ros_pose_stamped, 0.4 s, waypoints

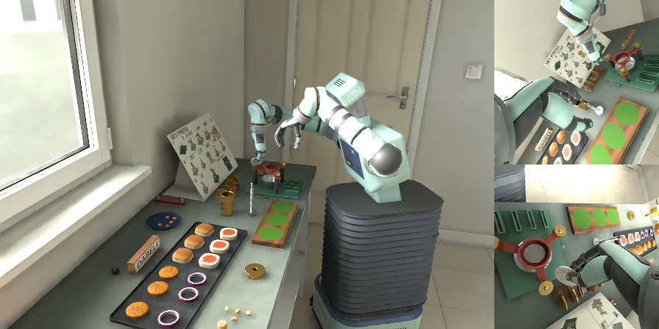R 547 -52 951, 10 -44 -89, -2 90 -44, 0, tips 13 33 104, 18 44 105, 4 44 105. L 490 200 1089, 0 0 -100, -71 71 0, 40, tips 13 -13 105, 18 -65 106, 4 -66 105. Base. Camera 871 1494 1531, -17 -92 -36, -98 17 1
right_pose: {position: {x: 0.5473, y: -0.0522, z: 0.9515}, orientation: {x: -0.019, y: 0.973, z: -0.225, w: 0.047}}
right_gripper: {position: 0.0000}
right_thumb: {thumb_x: 0.0130, thumb_y: 0.0332, thumb_z: 0.1042}
right_index: {index_x: 0.0181, index_y: 0.0439, index_z: 0.1054}
right_middle: {middle_x: 0.0041, middle_y: 0.0443, middle_z: 0.1053}
left_pose: {position: {x: 0.4904, y: 0.2003, z: 1.0894}, orientation: {x: 0.384, y: -0.923, z: -0.001, w: 0.002}}
left_gripper: {position: 0.0405}
left_thumb: {thumb_x: 0.0126, thumb_y: -0.0125, thumb_z: 0.1046}
left_index: {index_x: 0.0182, index_y: -0.0653, index_z: 0.1058}
left_middle: {middle_x: 0.0036, middle_y: -0.0659, middle_z: 0.1049}
base: {forward: 0.0000, left: 0.0000, turn_left: 0.000}

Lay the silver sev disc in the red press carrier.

right_pose: {position: {x: 0.4969, y: -0.0566, z: 0.9519}, orientation: {x: -0.115, y: 0.938, z: -0.323, w: 0.055}}
right_thumb: {thumb_x: 0.0141, thumb_y: 0.0459, thumb_z: 0.0992}
right_index: {index_x: 0.0168, index_y: 0.0369, index_z: 0.1023}
right_middle: {middle_x: 0.0042, middle_y: 0.0402, middle_z: 0.1033}
left_pose: {position: {x: 0.4904, y: 0.2001, z: 1.0895}, orientation: {x: 0.384, y: -0.923, z: -0.001, w: 0.001}}
left_gripper: {position: 0.0406}
left_thumb: {thumb_x: 0.0132, thumb_y: -0.0128, thumb_z: 0.1046}
left_index: {index_x: 0.0182, index_y: -0.0654, index_z: 0.1057}
left_middle: {middle_x: 0.0032, middle_y: -0.0654, middle_z: 0.1048}
base: {forward: -0.0001, left: -0.0001, turn_left: 0.000}
